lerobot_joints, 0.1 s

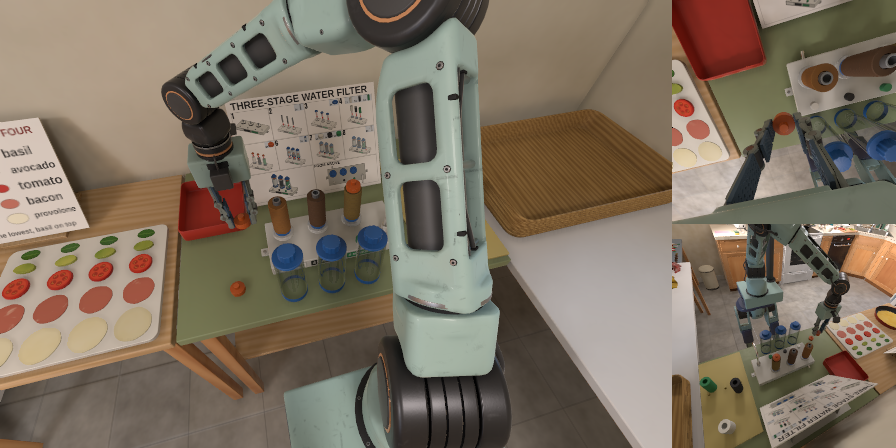R joints 13 37 51 102 -34 58 52, 471 200 189, -1 -1 -100, -1 -100 1, 35. Torso joints 385. Base. Head -15 52. Camera -7 115 715, 60 -16 -78, -26 -96 0
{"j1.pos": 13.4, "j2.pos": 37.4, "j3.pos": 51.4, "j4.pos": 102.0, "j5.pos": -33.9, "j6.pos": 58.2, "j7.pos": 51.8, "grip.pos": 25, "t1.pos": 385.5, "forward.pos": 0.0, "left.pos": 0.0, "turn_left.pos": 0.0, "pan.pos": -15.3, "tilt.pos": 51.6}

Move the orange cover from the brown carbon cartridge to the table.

{"j1.pos": 7.9, "j2.pos": 41.4, "j3.pos": 48.2, "j4.pos": 102.9, "j5.pos": -37.5, "j6.pos": 53.5, "j7.pos": 57.4, "grip.pos": 17, "t1.pos": 385.2, "forward.pos": 0.0, "left.pos": 0.0, "turn_left.pos": 0.0, "pan.pos": -15.2, "tilt.pos": 51.5}
